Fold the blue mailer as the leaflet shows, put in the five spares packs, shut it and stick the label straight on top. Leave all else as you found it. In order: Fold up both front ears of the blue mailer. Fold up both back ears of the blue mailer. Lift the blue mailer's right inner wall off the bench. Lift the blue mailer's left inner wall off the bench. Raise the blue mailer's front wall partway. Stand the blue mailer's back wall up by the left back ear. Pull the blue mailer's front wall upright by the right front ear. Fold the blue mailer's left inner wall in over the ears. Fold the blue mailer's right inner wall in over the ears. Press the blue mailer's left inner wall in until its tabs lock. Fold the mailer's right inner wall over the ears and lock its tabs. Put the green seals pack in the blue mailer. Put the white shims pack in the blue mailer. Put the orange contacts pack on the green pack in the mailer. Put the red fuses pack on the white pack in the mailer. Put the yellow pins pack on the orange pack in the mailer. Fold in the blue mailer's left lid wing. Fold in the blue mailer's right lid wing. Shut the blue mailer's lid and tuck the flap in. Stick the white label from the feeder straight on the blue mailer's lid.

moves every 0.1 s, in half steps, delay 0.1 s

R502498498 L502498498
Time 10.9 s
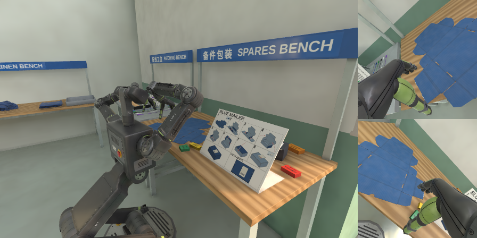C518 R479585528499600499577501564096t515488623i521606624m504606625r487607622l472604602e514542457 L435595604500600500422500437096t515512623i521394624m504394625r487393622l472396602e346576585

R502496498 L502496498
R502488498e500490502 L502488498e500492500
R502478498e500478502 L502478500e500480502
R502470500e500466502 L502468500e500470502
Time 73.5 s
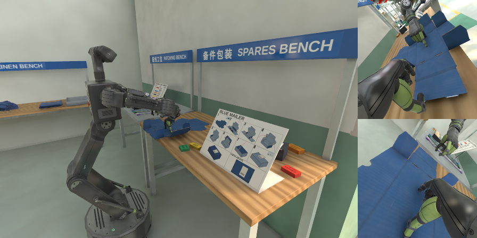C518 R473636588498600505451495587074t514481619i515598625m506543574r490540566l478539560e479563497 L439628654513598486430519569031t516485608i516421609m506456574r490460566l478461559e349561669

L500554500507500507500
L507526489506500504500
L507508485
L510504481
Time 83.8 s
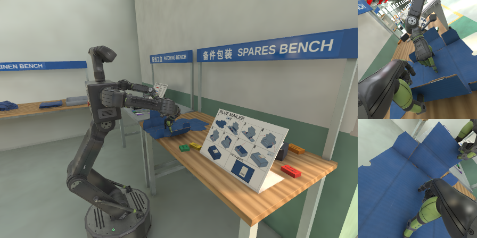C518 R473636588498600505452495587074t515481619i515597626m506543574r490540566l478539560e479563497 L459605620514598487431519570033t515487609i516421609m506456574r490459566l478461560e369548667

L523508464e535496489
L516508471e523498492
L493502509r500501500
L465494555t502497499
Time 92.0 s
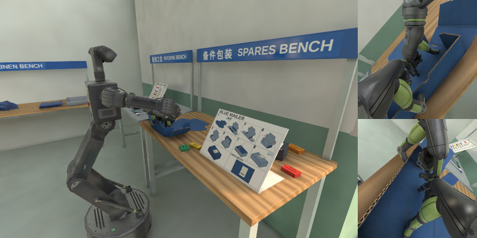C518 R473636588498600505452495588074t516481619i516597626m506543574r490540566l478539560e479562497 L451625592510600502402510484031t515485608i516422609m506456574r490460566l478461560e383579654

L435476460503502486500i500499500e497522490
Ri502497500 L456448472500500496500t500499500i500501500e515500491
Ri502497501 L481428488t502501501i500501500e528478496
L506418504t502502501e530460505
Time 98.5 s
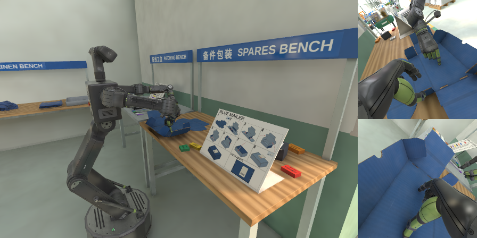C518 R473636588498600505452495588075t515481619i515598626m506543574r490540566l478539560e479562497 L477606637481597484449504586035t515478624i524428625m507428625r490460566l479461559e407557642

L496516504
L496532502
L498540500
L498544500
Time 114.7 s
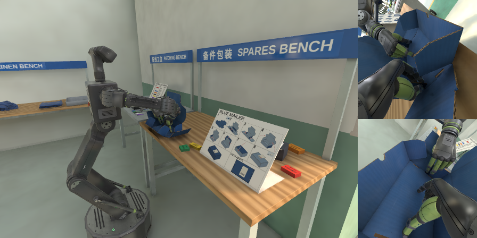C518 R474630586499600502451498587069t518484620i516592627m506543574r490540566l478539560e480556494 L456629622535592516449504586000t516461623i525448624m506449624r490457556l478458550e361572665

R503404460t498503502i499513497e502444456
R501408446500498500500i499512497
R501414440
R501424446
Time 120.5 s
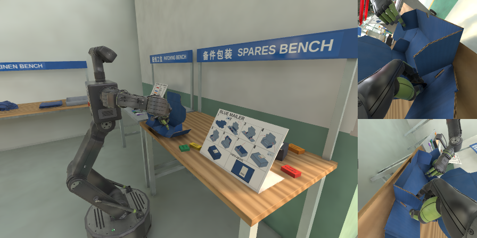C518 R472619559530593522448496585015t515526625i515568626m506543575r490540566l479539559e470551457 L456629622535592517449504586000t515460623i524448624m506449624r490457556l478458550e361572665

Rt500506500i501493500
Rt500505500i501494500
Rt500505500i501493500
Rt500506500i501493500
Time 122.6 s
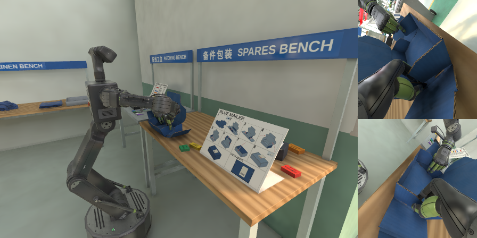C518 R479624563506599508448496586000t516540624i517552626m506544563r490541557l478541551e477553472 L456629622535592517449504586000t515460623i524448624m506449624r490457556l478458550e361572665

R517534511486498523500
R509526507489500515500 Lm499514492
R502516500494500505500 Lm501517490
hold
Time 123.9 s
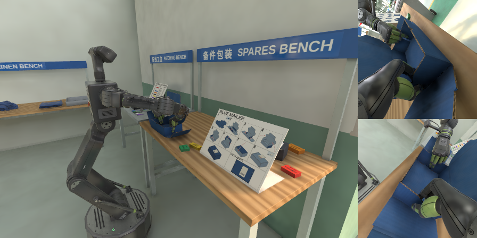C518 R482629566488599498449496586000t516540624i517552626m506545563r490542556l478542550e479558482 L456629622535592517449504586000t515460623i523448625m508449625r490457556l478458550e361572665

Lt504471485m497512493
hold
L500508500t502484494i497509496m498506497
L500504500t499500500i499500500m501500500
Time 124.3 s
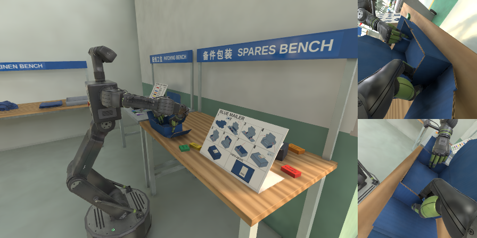C518 R482629566488599498449496586000t516540624i517552626m506545563r490542556l478542550e479558482 L456629622535592516449504586000t515460623i525449624m507449624r490457556l478458550e361572665

L500500500t500502500i499498500m501498500
L500498500t500504500i499496500m501496500
Lt500505500i500493500m501491500r500501502l500501501
L500496498t500506500i499493500m500491500r500503503l501502505
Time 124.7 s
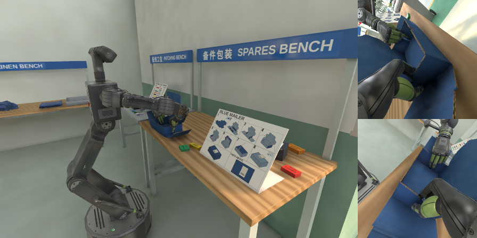C518 R482629566488599498448496586000t516540624i517552626m506545563r490542556l478542550e479558481 L456629623534593516449503586004t515464623i524445625m508445625r490457556l478458550e361572665

Lt500503501m499495501r500502506l500502504
Li500498501r500501504l501502506
Lt500499501r500500503
Lr500500503l501500504
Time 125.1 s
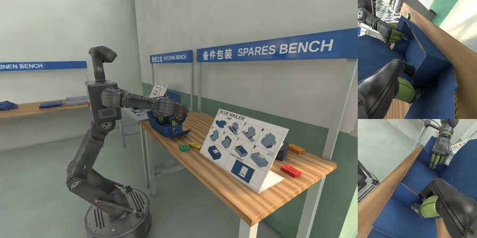C518 R482629566488599498449496586000t516540624i517552626m506545563r490542556l478542550e479558481 L456629622534593516449503586014t515468624i524439625m507439626r490460561l478461556e361572665

Lr500500503l500500502
L500492500t500502500i500497500m500498500r500500504
L500478500r500500505l500500501
L500470498
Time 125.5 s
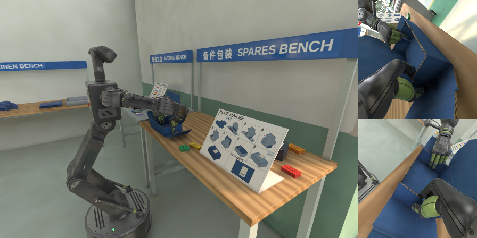C518 R482629566488599498449496586000t516540624i517552626m506545563r490542556l478542550e479558482 L455628623534593517449503586015t515468625i524438626m507438626r490460565l478461559e361571666

L500474498r500500501
L500486498
Lr500500499
L498498498
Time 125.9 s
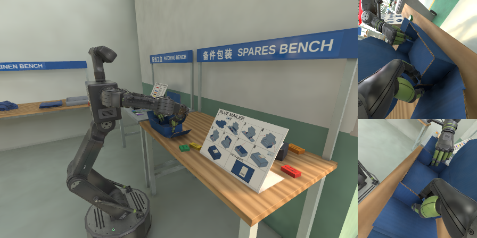C518 R482629566488599498449496586000t516540624i517552626m506545563r490542556l478542550e479558481 L456624622534593516449503586018t515469625i524436626m507437626r490460566l478461560e361570666

hold
hold
Rt503532484r499501500
hold
L504500498
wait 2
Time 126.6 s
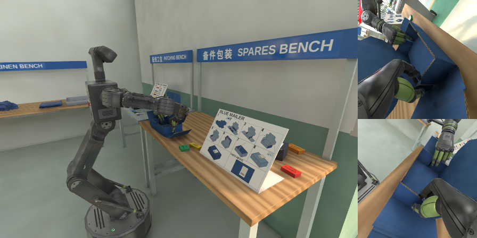C518 R482629566488599498449496586000t516540624i517551626m506545563r490543556l478542550e479558481 L456624622534593516449503586018t515469625i524436626m507437626r490460566l478461560e361570666

hold
L500462500t500510500i500491500m500490500
L498428502t500522500i500480500m499480500
L495414508498500500500t500521500i500480500m500480500
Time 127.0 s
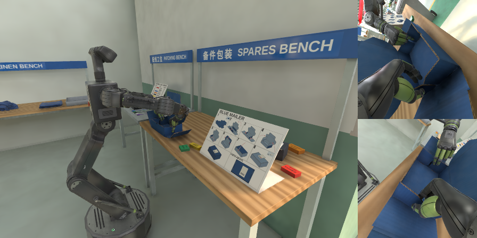C518 R482629566488599498449496586000t516540624i517551626m506545563r490543556l478542550e479558481 L456619623534593517449503586028t515474625i524432626m507432626r490460566l478461560e361569666

L489420517492500501500
L468430541482502502500
L448440566471504506500e433476512
L439450583465506505500e429482508
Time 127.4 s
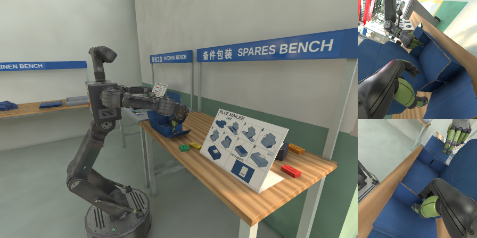C518 R482629565488599498449496586000t516540624i517551626m506545563r490543556l478542550e479558481 L449602631532595505450513586062t515492625i524415626m507415626r490460566l478461560e352561669

L436458587463508505500
L434470587461508507500
L432478587461506507500
L432492589461506507500
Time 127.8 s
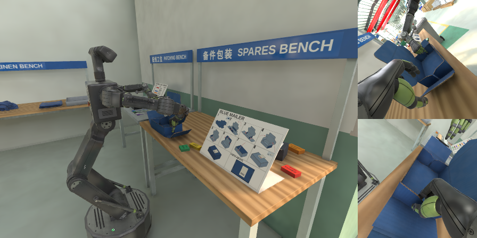C518 R482629566488599498449496586000t516540624i517551626m506545563r490543556l478542550e479558481 L435594649528593477453534582062t515492625i524415626m507415626r490460566l478461560e340561669

L437502583463506505500
L459506553478504504500
L484504521492502503500
hold
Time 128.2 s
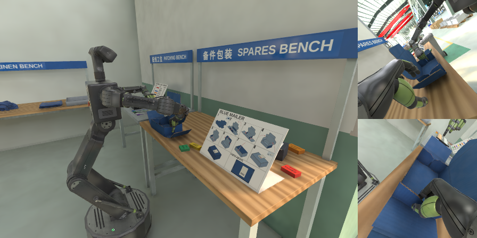C518 R482629566488599498449496586000t516540624i517551626m506545563r490543556l478542550e479558482 L426595661525588460455547576062t515492625i524415626m507415626r490460566l478461560e340563669

hold
hold
hold
L503538492498500500500e504508498
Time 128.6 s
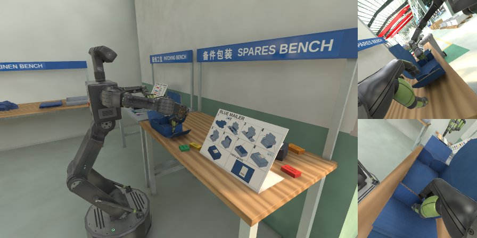C518 R482629566488599498449496586000t516540624i517551626m506545563r490543556l478542550e479558482 L426595661524588460454547576062t515492625i524415626m507415626r490460566l478461560e340563669

L507574485496500498500e510520497
L512588479496500498500
L515578471496500498500
L524552458
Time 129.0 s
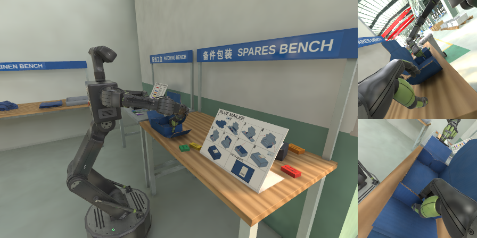C518 R482629566488599498449496586000t516540624i517551626m506545563r490543556l478542550e479558482 L429612657525587457455550574062t515492625i524415626m507415626r490460566l478461560e342568668

L531520446
L533488441
L533470441
L535466441
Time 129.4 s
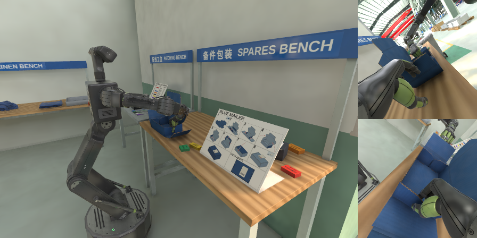C518 R482629566488599498449496586000t516540624i517551626m506545563r490543556l478542550e479558482 L435613646526587457455550574062t515492625i524415626m507415626r490460566l478461560e344571667

L535468441e518496502
R499510494 L537472439e524494502
L537480437
L536492435m499499500
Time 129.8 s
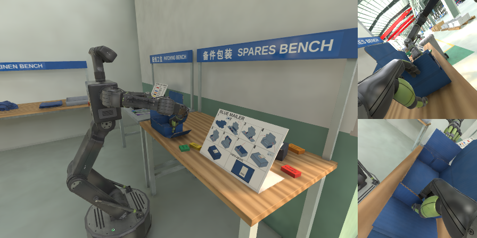C518 R482629566487599497449496586000t516540624i517551626m506545563r490543556l478542551e479558482 L443606632525587457455550574062t515492625i524415626m507415626r490460566l478461560e349570667

L535504437
L533520441m499499499
L531534444502500500500
L524550456510500505500e535512491
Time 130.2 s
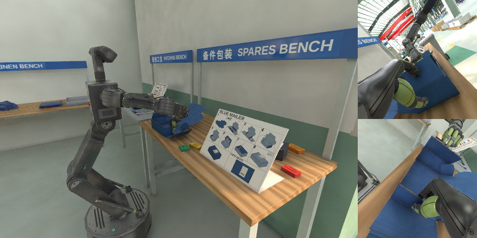C518 R482630565487599497449496586000t515540624i517551626m506545563r490543556l478542551e479558482 L451610620525587457455550574061t515492625i524417626m506414625r490460566l478461560e356574665

L517556469517500509500i500496500e535500495
L509542483523500512500m501500501
L503526490523500514500
L500514496515500509500
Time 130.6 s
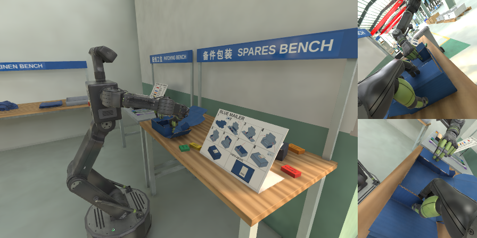C518 R482630565487599497449496586000t515540624i517551626m506545563r490543556l478542551e479558482 L453618616519593469452536580063t515492625i524414626m506414624r490460566l478461560e362572665

Li499499499
hold
Li500500499
L496512498502500504500i500501501m500500503
L496492498494500499500
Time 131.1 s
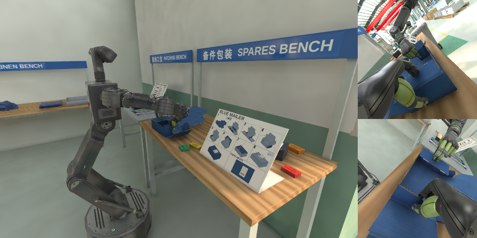C518 R482630565487599497449496586000t515540624i517551626m506545563r490543556l478542551e479558482 L453618616519594471452535581064t515492625i523413625m507414624r490460566l478461560e363572665

L496472500486500495500
L489458515487500493500i500501500
L477460532491500493500m499500500
L470468544494500496500
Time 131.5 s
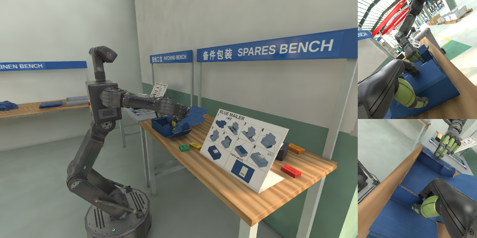C518 R482630565487599497449496586000t515540624i517551626m506545563r490543556l478542551e479558482 L452612618522590463454543577063t515492625i523414626m507414627r490460566l478461560e358572666

L468476547m499501499
L470484550m500501499e475482508
L470488550502500502500
L470492550504500502500
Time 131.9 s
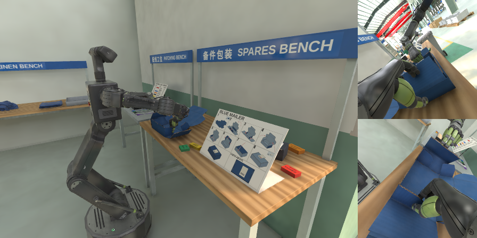C518 R482630565487599497449496586000t515540624i517551626m506545563r490543556l478542551e479558482 L446608629524589461454545576063t515492625i523415626m506415626r490460566l478461560e351569668

L468498547506500504500
L468504547508500505500
L470504544510500505500
L477488530509502507500
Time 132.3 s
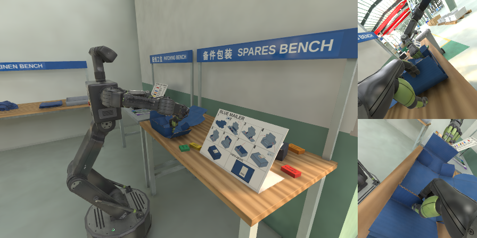C518 R482630565487599497449496586000t515540624i517551626m506545563r490543556l478542551e479558482 L440608638522591465453541578062t515492625i523415626m506415626r490460566l478461560e347567668

L485466517511500507500
L490448505511500507500
L492440495511500507500e501462508
Re502498504 L495436494511500509500e503464506
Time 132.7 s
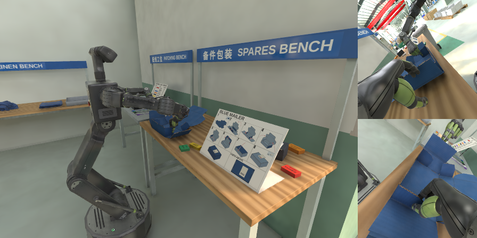C518 R482630565487599497449496586000t515540624i517551626m506545563r490543556l478542551e479558482 L436602643517594472451533581062t515492625i523415626m506415626r490460566l478461560e345563669

L495440494511500507500
L496462496508500505500
L498486498
hold
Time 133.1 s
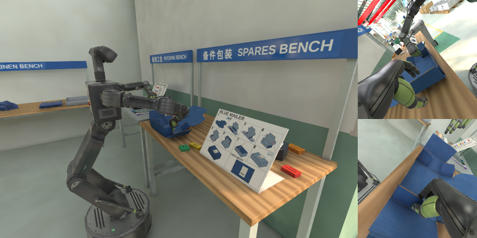C518 R482630565487599497449496586000t515540624i517551626m506545563r490543556l478542551e479557482 L435591643512597479450524583063t515492625i523415626m506415626r490460566l478461560e345557670

hold
L502498478502484500500t500489500i500511500m500512500
L504498458504468502500
L502498450504462504500t500489500i500511500m500512500
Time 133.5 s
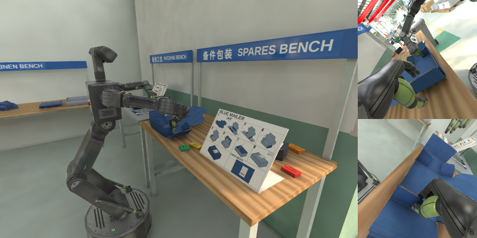C518 R482630565487599497449496586000t515540624i517551626m506545563r490543556l478542551e479557482 L435591642513597480446524581058t515490625i523417626m506417626r490460566l478461560e344557670

Rt505532483 L504496450504462504500t500497500i500506500
L506498450504462504500t500497500
L506498450504460502500t500500499
L504498450502460502500t501495499i500503499m500502499r500500499
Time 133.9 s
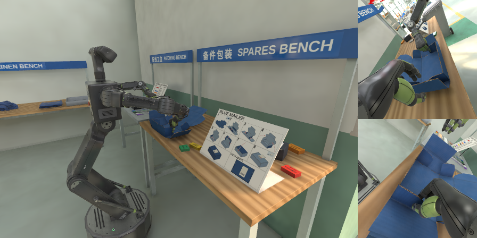C518 R482630565487599497449496586000t515540624i517551626m506545563r490543556l478542551e479557482 L436591632514598487425519563037t515481625i523428626m506429626r490460566l478461560e339554670

L504496450502462504500t500497500i500501500m500500499r500499500
L506502450502462504500
L510508453502460504500
L512516455502460504500
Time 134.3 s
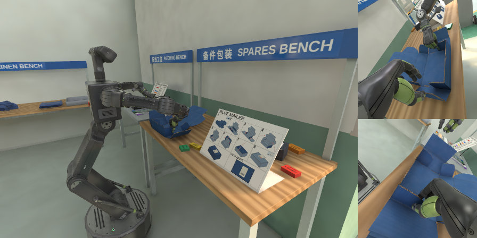C518 R482630565487599497449496586000t515540624i517551626m506545563r490543556l478542551e479557482 L437592620514599494408515537033t515477624i523429626m506429625r490459566l478461560e344554670

L516520457502460502500r500501500
L516522459500460502500e567518494
L516522459500460504500e579516489
L516522459500460504500e586526481
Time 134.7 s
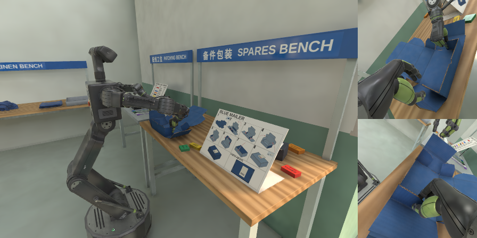C518 R482630565487599497449496586000t515540624i517551626m506545563r490543556l478542551e479557482 L440596613513599498402513512033t515477625i523429626m506429625r490460566l478461560e354556670

L516522457500460502500e588532475
L514522457500460502500
L514524457500462504500
L514522459500462504500
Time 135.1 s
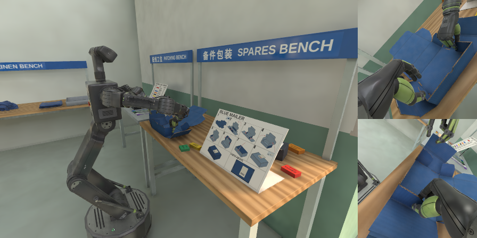C518 R482630565487599497449496586000t515540624i517551626m506545563r490543556l478542551e479557482 L444602603510599501403510479033t515477625i523429626m506429625r490460566l478461560e377564663

L514524459502462504500
L513526463502464504500
L511530469500470504500
L506540480500482502500e527524470
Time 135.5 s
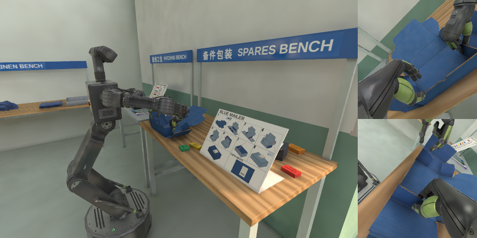C518 R482630565487599497449496586000t515541624i517552626m506545563r490543556l478542551e479557482 L447608595507600503412507454033t515477625i523429626m506429625r490460566l478461560e393571651

L499552494e503522486
L498556502e488524499
L498554502e488524499
L498532500
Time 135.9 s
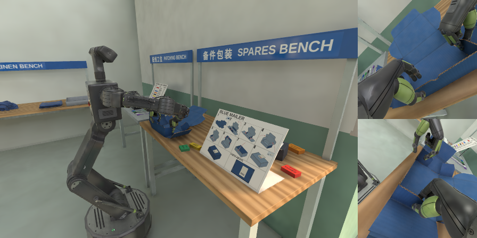C518 R482630565487599497449496586000t515540624i517551626m506545563r490543556l478542551e479557482 L447619593506600503414507449033t515477625i523429626m506429625r490460566l478461560e392576650

hold
hold
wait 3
L498498502
hold
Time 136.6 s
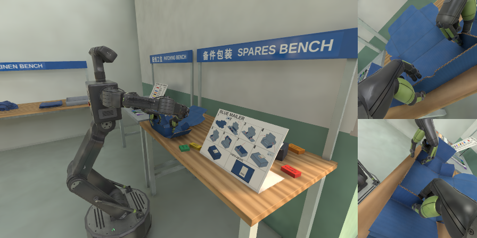C518 R482630565487599497449496586000t515540624i517551626m506545563r490543556l478542551e479557482 L447622593506600503414507449033t515477625i523429626m506429625r490460566l478461560e392577650

L498498502
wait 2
Lt500494500i500506500m500504501
Rt506532483
Li500506500m500505500
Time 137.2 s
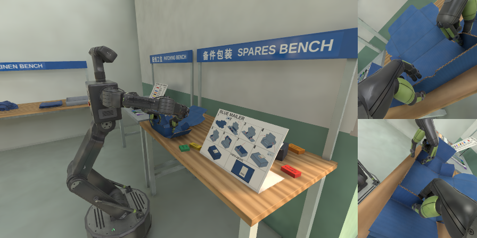C518 R482630565487599497449496586000t515540624i517551626m506545563r490543556l478542551e479557482 L447622594506600503414507449028t515475625i523432626m506431626r490460566l478461560e391577650

Lt500495500i500506500m500506500
Lt500496500i500506500m500506500
Lt500496500i500506500m500505500
Lt500495500i500507500m500506500
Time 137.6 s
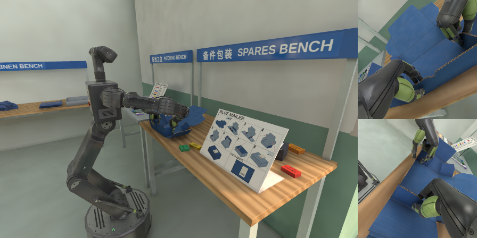C518 R482630565487599497449496586000t515540624i517551626m506545563r490543556l478542551e479557482 L447622594506600503414507449016t515469625i523439626m506437626r490460566l478461560e391577650

Lt500495500i500507500m500506500
Lt500500499i500507500m500506500
Lt500501499i500505499m500506499
Lt500498499i500503499m500503499
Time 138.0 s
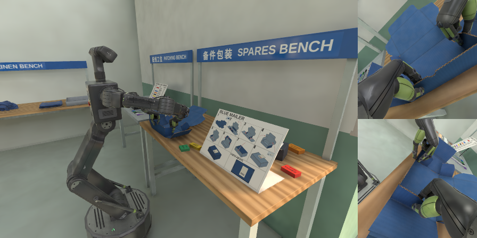C518 R482630565487599497449496586000t515540624i517551626m506545563r490543556l478542551e479557482 L447622594506600503414507449006t515467625i524447626m506445626r490460566l478461560e391577650

Lt501488498i499505498m500503498r500500499l500500499
Lt502477493i498509496m500507496r500500497l501500497
Lt504468486i496514493m499511493
Lt504469485i495516492m499511493r500500497l501499497
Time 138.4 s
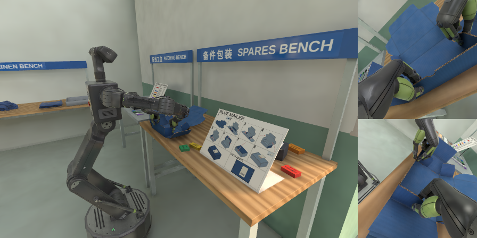C518 R483630565487599497449496586000t515540624i517551626m506545563r490543556l478542551e479557482 L447622594506600503414507449000t515463624i524450625m506449624r490460564l479461558e391577650

Rt505525489i505475488 Lt504469485i494517492m499512493r500500497l501500498
Rt501509497i501491497 L498500500r500500497l500500498
R496504496t500499500i500501500 L498504500r500500497l500500498
R496502496t500497500i500503500 L498506500r500500497l500500498
